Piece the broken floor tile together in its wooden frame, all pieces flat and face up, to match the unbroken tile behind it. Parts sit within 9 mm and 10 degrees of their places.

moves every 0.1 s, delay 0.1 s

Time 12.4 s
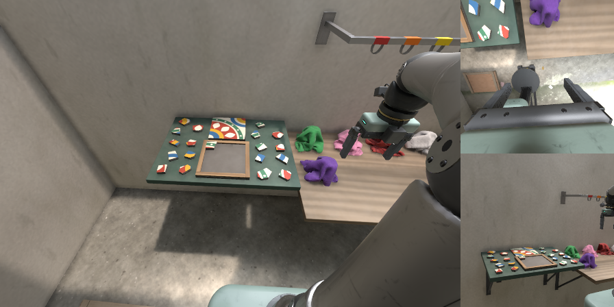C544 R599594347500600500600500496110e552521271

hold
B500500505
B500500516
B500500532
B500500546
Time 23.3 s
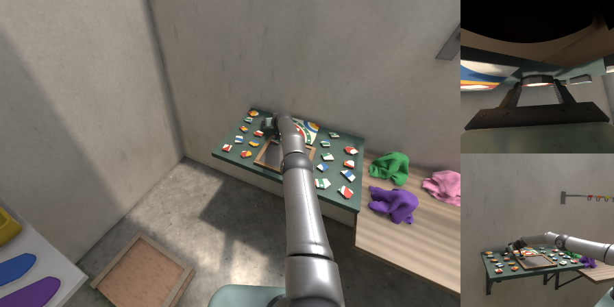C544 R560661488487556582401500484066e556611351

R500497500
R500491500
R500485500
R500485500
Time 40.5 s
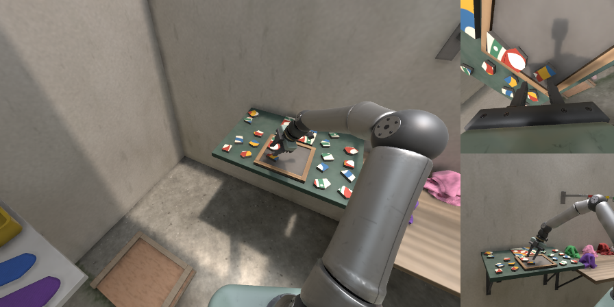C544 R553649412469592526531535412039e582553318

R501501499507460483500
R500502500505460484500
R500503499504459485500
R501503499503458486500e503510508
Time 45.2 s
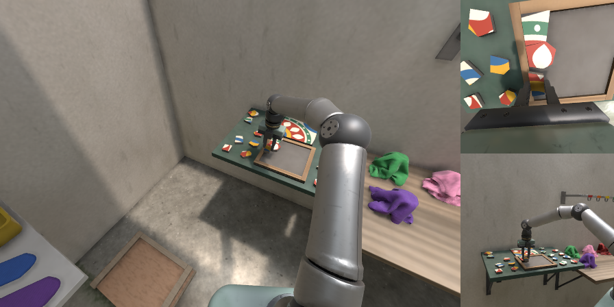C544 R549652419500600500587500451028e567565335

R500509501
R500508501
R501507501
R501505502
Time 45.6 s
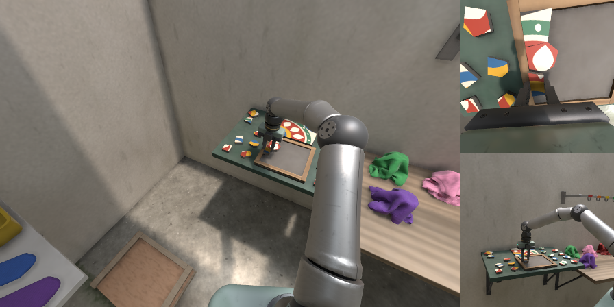C544 R549655420500600500587500451028e567567336

R501505502
R500506501
R500505501
R500503500500500500510
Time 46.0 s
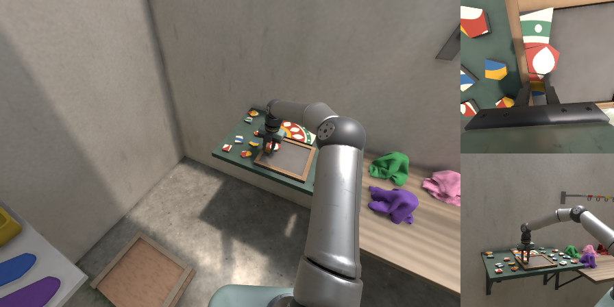C544 R549658420500600500587500451028e567569337

R500501500500500500506
hold
hold
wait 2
R500496500
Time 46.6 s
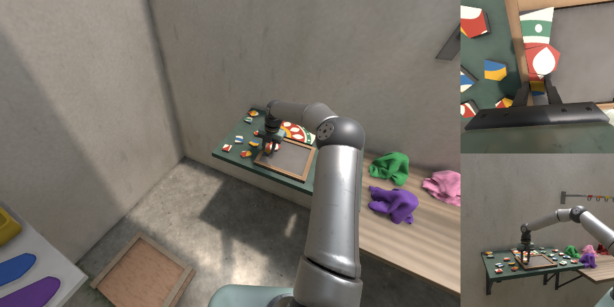C544 R549658421500600500587500451034e567569337

R498491499500499500534
R485487498500491500500
R470486496500480500500
R454492494500469500500
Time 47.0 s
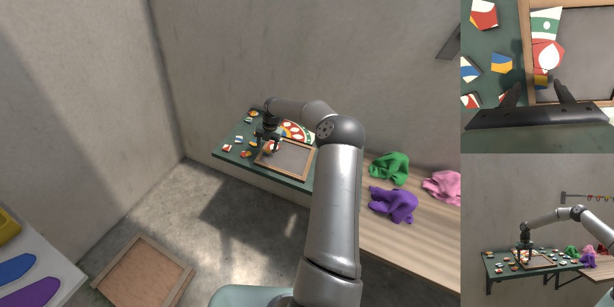C544 R543653420500600500594500465068e565566336

R446500493500464500500e486502505
R454509494500470500500
R471513496500480500500
R486509498500491501500
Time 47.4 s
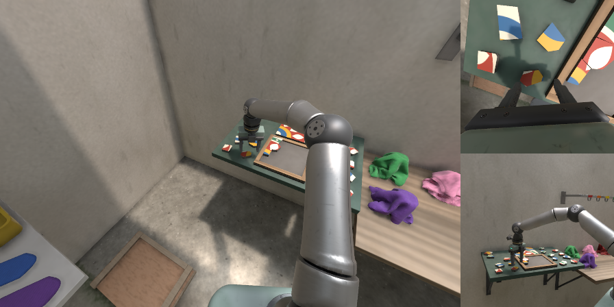C544 R524656417500600500600500509068e559568339

hold
R501500500500500500500
R500500500
R500500500500497500495
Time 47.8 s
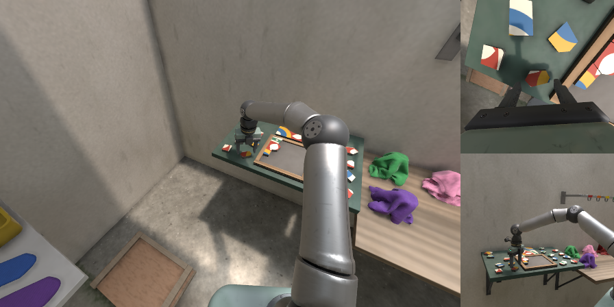C544 R523657417500600500599500511068e559568339

R501501502500482500500
R501502504500467500500
R501503505500465500500
R501504504500471499500
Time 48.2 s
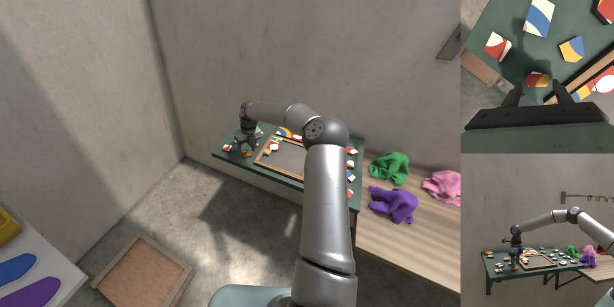C544 R523658418500600500587500549063e561571340

R500505502500484500500
R500505501500495500500
R501506500e503505502
R500507500
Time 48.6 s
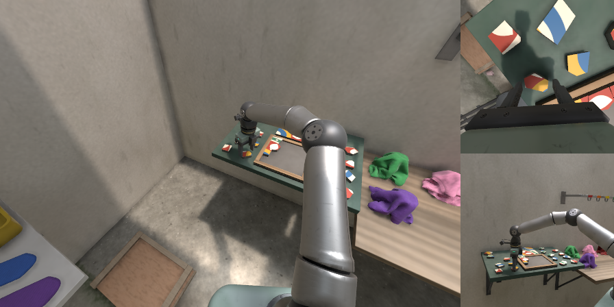C544 R523660419500600500579500561063e561574341

R500505500
R499503500500500500483
hold
hold
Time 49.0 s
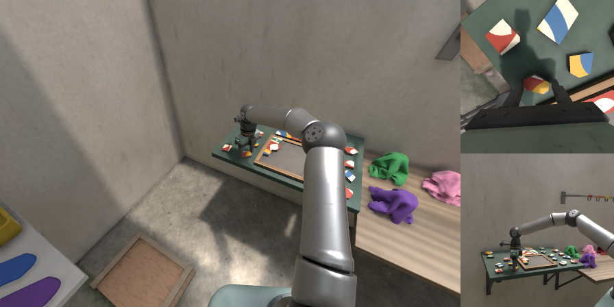C544 R523662419500600500579500561051e561575342

hold
R500499500
R500493500
R500487500500501500500
R503483499500507500500
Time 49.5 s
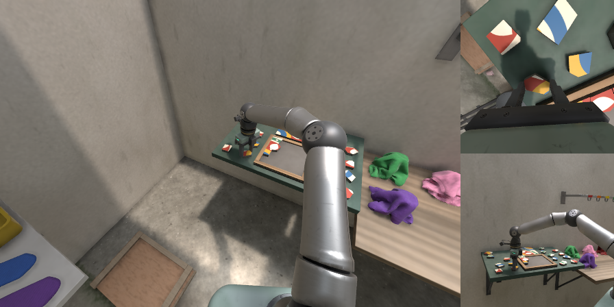C544 R523659419500600500580500560051e561573341

R507482499500515500500
R513483499500526500500
R518486498500535500500
R520492498500540500500e505489492
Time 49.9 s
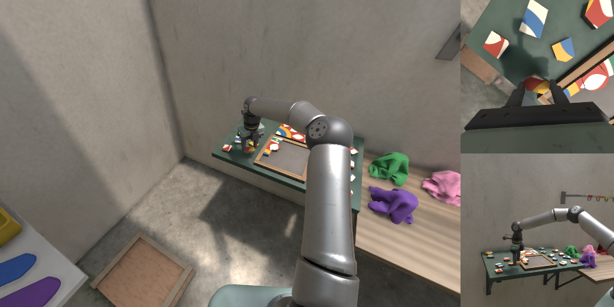C544 R528652418500600500596500527051e562567338

R521496498500542500500e505492494
R521498498500542500500
R521499498500542500500
R520500498500542500500
